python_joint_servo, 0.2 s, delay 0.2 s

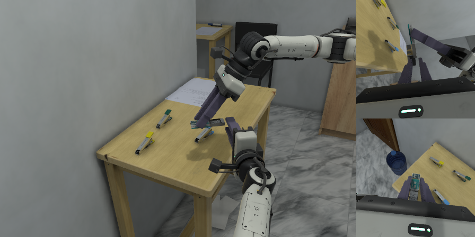R joints 74 48 -71 104 -110 67 21, 579 -151 915, 47 32 -82, 56 -83 0, 28. L joints 50 19 -87 98 -50 -24 12, 496 -180 903, 56 -83 0, 0 0 100, 22. Torso joints 309. Camera 247 520 1343, 45 -75 -49, -87 -49 -5
right.servo_j([1.295, 0.841, -1.234, 1.817, -1.927, 1.165, 0.362])
right.gripper.move(0.028)
left.servo_j([0.872, 0.331, -1.516, 1.704, -0.868, -0.418, 0.210])
left.gripper.move(0.022)
torso.move(0.309)

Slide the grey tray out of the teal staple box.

right.servo_j([1.259, 0.899, -1.235, 1.840, -2.011, 1.161, 0.492])
right.gripper.move(0.025)
left.servo_j([0.822, 0.474, -1.514, 1.867, -0.893, -0.436, 0.192])
